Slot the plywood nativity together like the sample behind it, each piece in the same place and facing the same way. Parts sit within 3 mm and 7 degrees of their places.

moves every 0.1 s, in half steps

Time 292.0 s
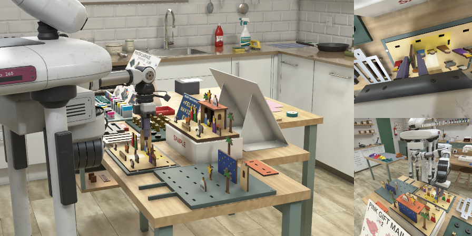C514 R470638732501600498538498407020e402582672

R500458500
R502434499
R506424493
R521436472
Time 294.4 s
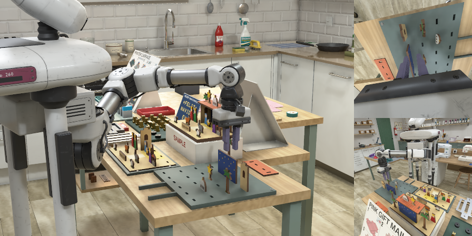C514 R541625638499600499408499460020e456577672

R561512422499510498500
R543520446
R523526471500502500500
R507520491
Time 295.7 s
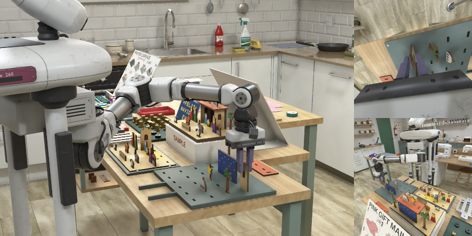C514 R549638628500600499407500463012e468583670

hold
hold
hold
R500498500
R500480500
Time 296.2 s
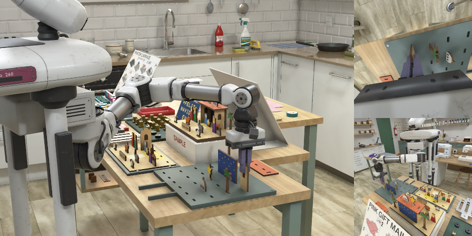C514 R549638628500600499407499463005e468583670

R498460501
R491436504
R478424511500498500500
R452434526500494500500
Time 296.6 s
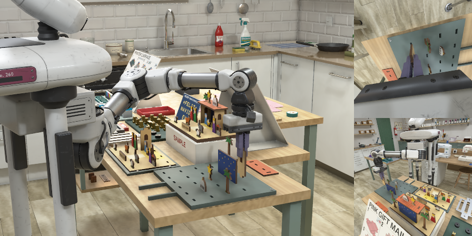C514 R546624630500600499408500462005e466577669

R424454541500486500500
R411476557498474501500
R410490566499462503500
R414500571499450503500
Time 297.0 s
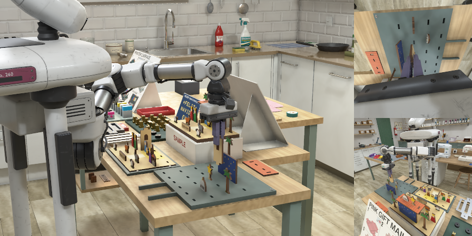C514 R528620642500600498418499443005e446574673

R418504574500442500500
R421506577500434500500
R422506581501430502500
R426504584501426502500
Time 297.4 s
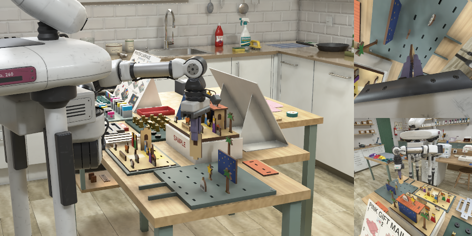C514 R511621659500600499455499411005e424573674

R429504587500426500500
R432504588500428500500
R432506589501430502500
R435504591501436502500
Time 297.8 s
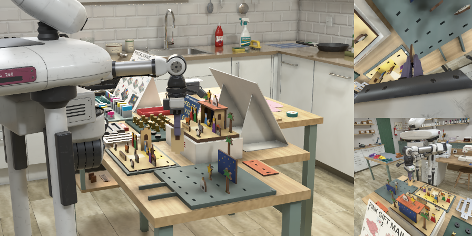C514 R497622678501600499506499400005e408571670

R438506592502444499500e453526495
R439512591502456499500e460540501
R441522590501466502500
R448538581501480502500
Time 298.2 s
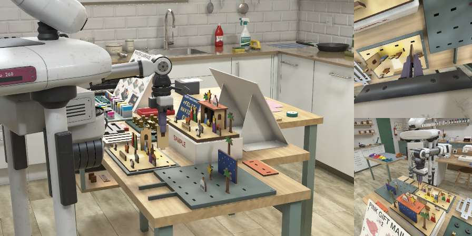C514 R485625697501600499536499407005e400577669

R458552566501490502500
R475552540
R491542516
R499524503
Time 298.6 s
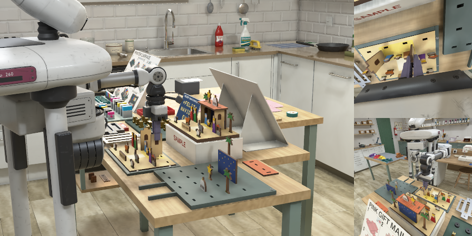C514 R480635704500600499538499408005e397582669

hold
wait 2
R500502500
hold
R500506500
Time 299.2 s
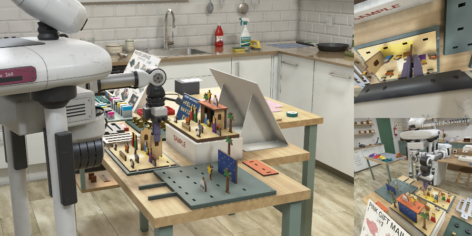C514 R480636704500600499538499407005e397583669

R500508500
R500512500
R500516500
R500516500501502497500
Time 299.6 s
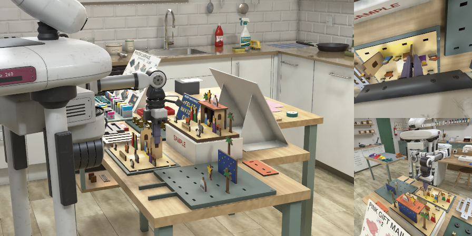C514 R480638704500600499538499407005e397584670

R500514500
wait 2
R500506500
R500502500500500500515
hold
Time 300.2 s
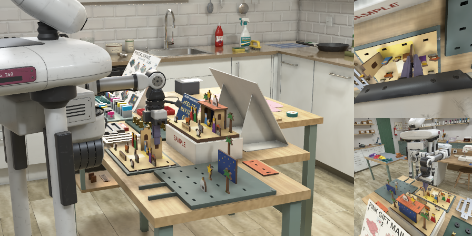C514 R480638704501600500537499407005e396584670

hold
hold
hold
hold
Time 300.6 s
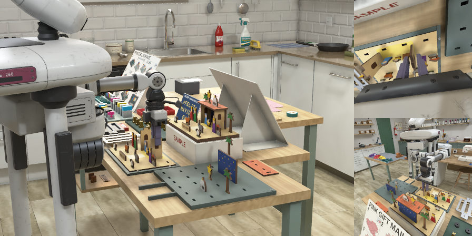C514 R480638704501600500537499407020e396584670

R500496500
R500482500
R500462500
R500442500
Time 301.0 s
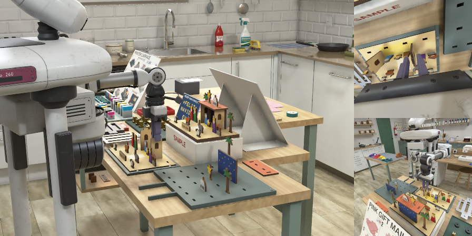C514 R480633704501600500537499407020e396583669

R504430499
R520440486500502500500
R539458467500506500500
R560482450500522500500
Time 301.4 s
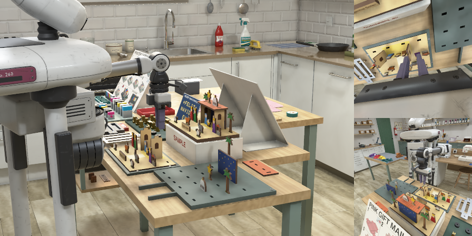C514 R486622699501600500534499406020e400577669

R575498440500538500500
R580508436498556501500
R576508437498568501500
R571508441499572498500
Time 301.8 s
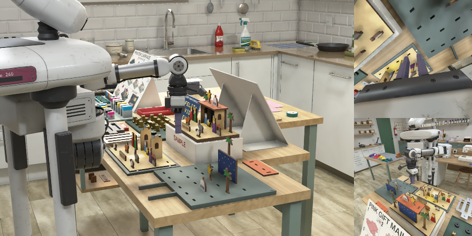C514 R502623686501600499492499400020e411577673

R568508443499574498500
R565508446500574500500
R563508447500574500500
R565508446500574500500
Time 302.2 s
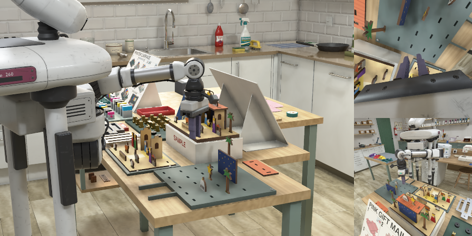C514 R515625674501600499441499419020e424581676

R568506443500572500500
R574508438500568500500
R578510437500560500500
R576514437500544500500
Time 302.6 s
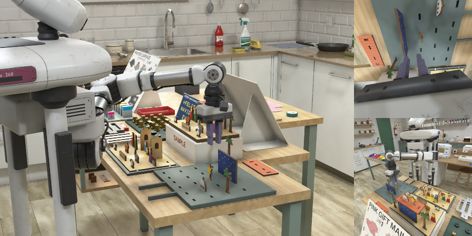C514 R531626661500600499411499455020e440583677

R568516445500526500500
R545522462499512498500
R521526483499504498500
R507518495
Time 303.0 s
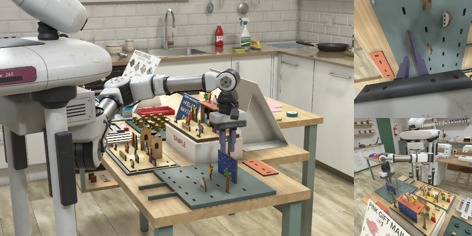C514 R539631655500600498407499463020e451585676

R501506497
hold
hold
R501516502
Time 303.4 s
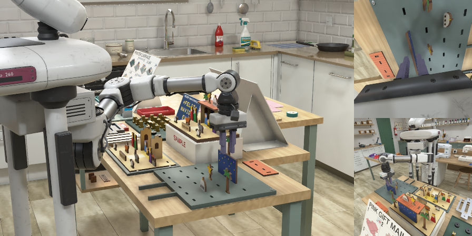C514 R539632654500600498407500463020e451585676

R501532502
R498538501
R497532499
R500520500
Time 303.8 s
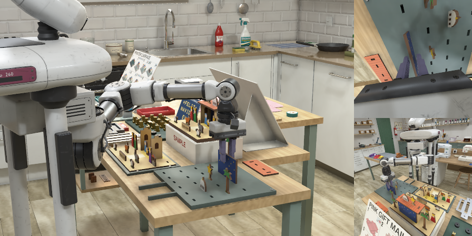C514 R539639654500600498407500463020e451589677

hold
hold
R500498500500500500480
hold
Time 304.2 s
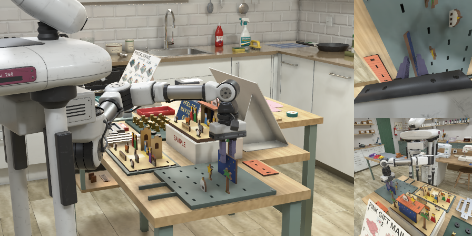C514 R539639655500600498407500462020e451589677

R500500500
hold
hold
hold
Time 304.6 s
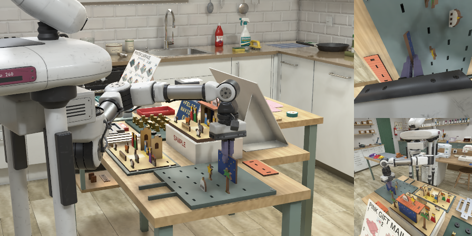C514 R539639655500600498407500462005e451589677

hold
hold
R500498500
R500482500
R498460501
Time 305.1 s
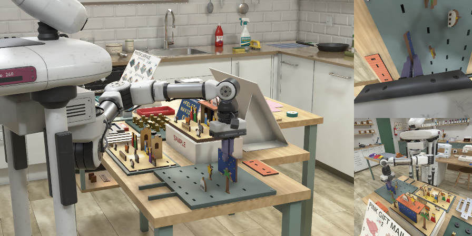C514 R539637655500600498407500462005e451588677

R494438500
R483424507
R459434521
R433454537
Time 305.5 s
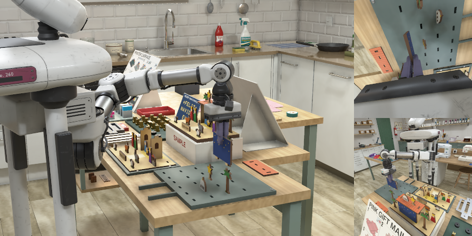C514 R533623658501600499407500463005e447582676

R420476553
R418492563
R421504571e415492497
R426508575e422488493
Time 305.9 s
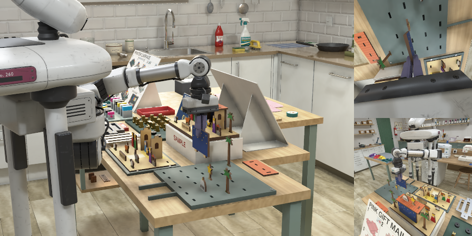C514 R516622671501600498407500463005e429581677

R431510579
R432512583
R434512587
R435510586
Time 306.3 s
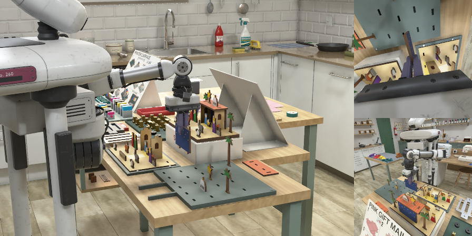C514 R502624689501600498407500463005e415583676

R438508587
R441510588
R444512591
R446516591
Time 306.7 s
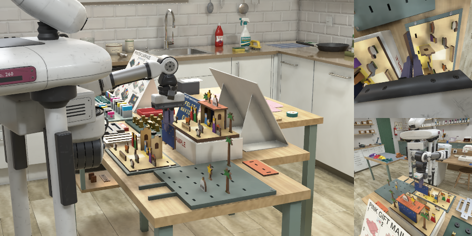C514 R490626708501600498407500463005e408587675

R448530581
R454542568
R468544543
R481536516
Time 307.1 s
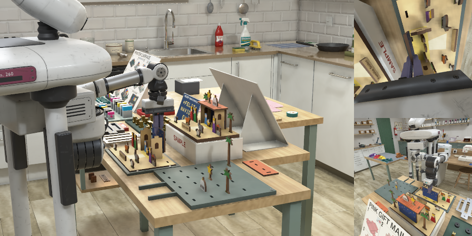C514 R482635720501600498407500463005e405591675

R493520503
R499508498
hold
hold
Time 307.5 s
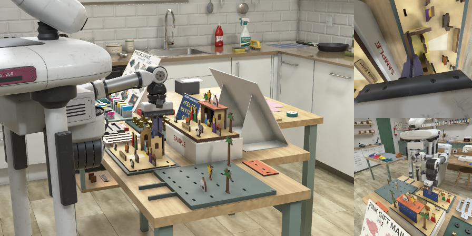C514 R481636720501600499407500463005e404592674

R500500500
R498502501
R498506501
R500508500
R500512500
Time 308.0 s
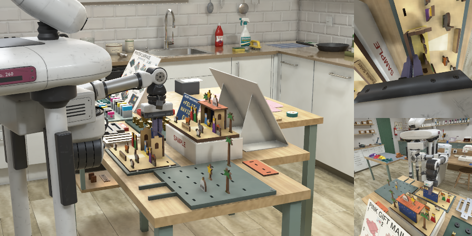C514 R481638720501600499407500463005e404593674

R500514500
R500516500
R500516500
hold
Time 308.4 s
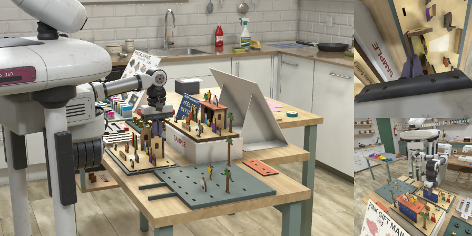C514 R481639720501600499407501463005e403594675

R500514500
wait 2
R500508500
R500502500500500500515
hold
R500500500
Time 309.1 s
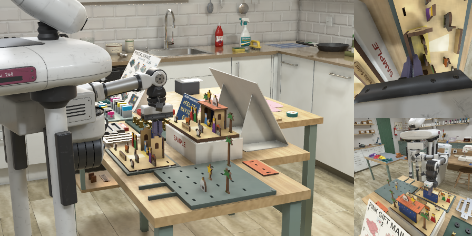C514 R481639720501600499407501463005e403594674

hold
hold
hold
R500498500
R500484500
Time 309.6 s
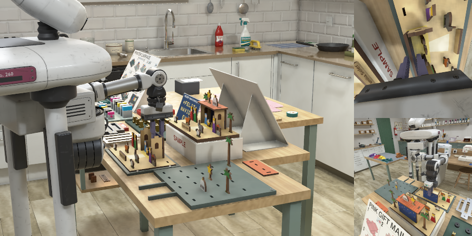C514 R481639720501600499407501463020e403594674

R500464500
R502444499
R506434498e513452495
R526442485e524442495
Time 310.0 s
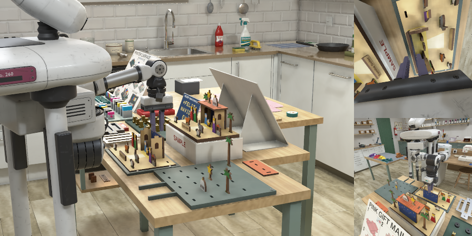C514 R481629720501600499407501463020e405588674

R551458471e534454499
R572478458
R584490451
R590494449
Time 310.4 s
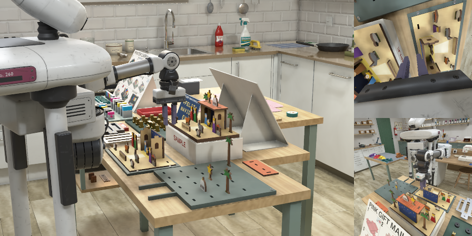C514 R495623712501600499407501463020e414581675

R589494447
R589496447
R589496447
R590496449500500500500
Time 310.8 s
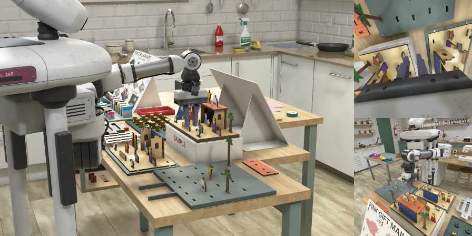C514 R514622701501600498407500463020e427579676

R590494449
R590494449
R588496450500500500500
R582500452
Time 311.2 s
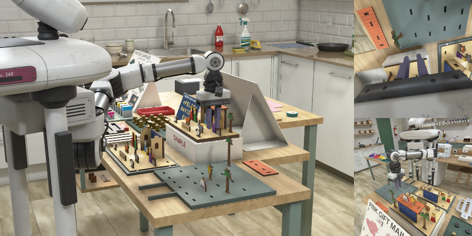C514 R532621690500600498407499463020e444578675

R573506456
R548516470
R525522486
R507516497
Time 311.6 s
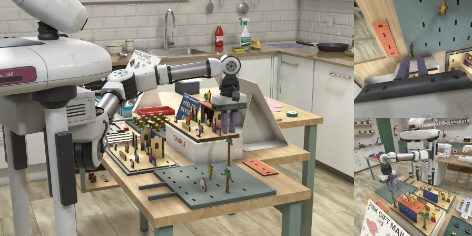C514 R543623683500600498407499462020e454579674

R502506499
hold
hold
R500522500
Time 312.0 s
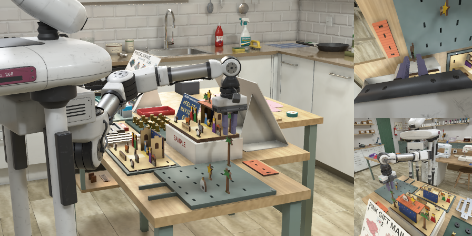C514 R543624683500600498407500463020e454579674

R500542500
R500552500
R500546500
R498528501
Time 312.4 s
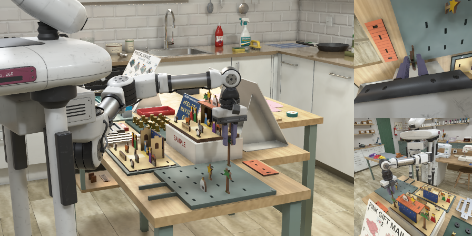C514 R543634683500600498407499463020e453584675

hold
R500500500
R500500500500500500480
hold
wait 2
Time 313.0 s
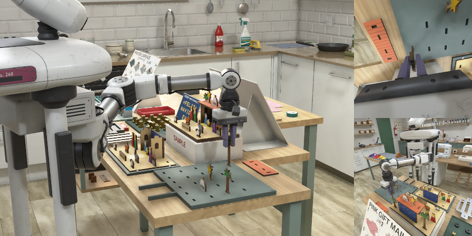C514 R543635683500600498407500463008e453584675

hold
hold
R500496500
R500482500
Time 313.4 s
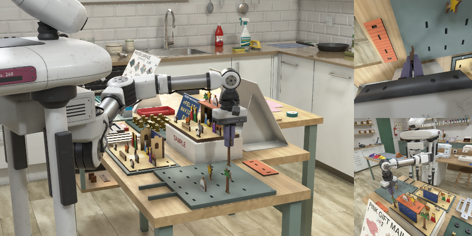C514 R543634683500600498407499463006e453584675

R500462500
R500434500
R491416499
R467416498
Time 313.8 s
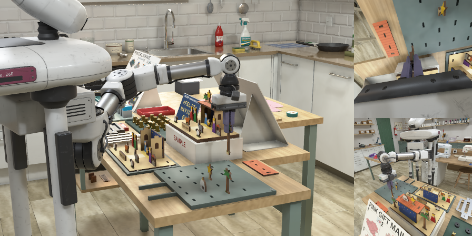C514 R542620683500600498407500463006e453579674

R438430501
R413450509
R402468518
R400482529
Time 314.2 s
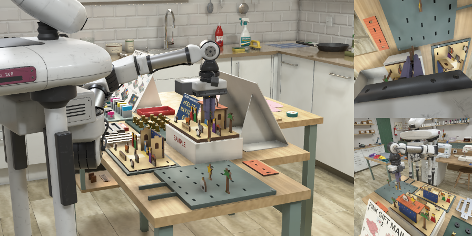C514 R524610686501600499407500463006e438573674

R402488539
R406492550
R410492560
R417492568
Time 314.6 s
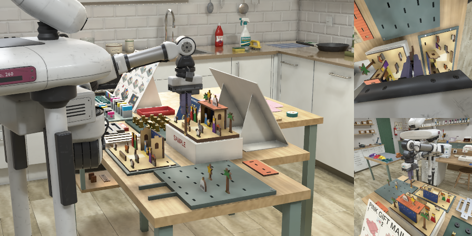C514 R504608697501600498407500463006e421574673

R421492572
R425492577
R429490582
R435492584
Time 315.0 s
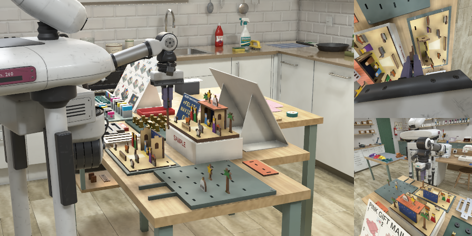C514 R489606714501600498407500463006e413575673

R438492587
R441494590
R444498591
R448510590
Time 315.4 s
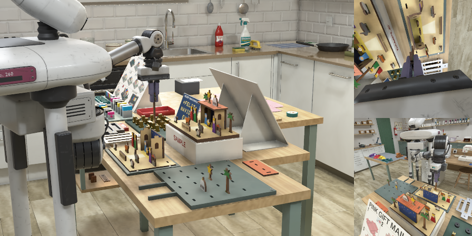C514 R477606733501600498407500463006e414576673

R454528585
R468554565
R483576539
R494590517
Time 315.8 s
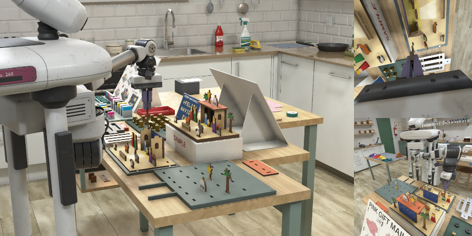C514 R471618745501600498407500463006e418581675

R500590504
R500572500
R502548499
R500524500
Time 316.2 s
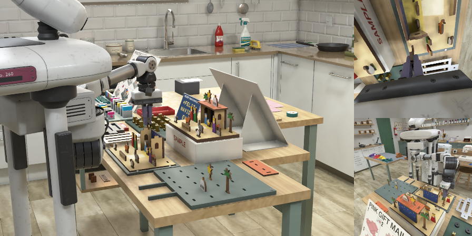C514 R471632745501600499407500463006e414589677

hold
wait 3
R500500500
R500504500
R500506500
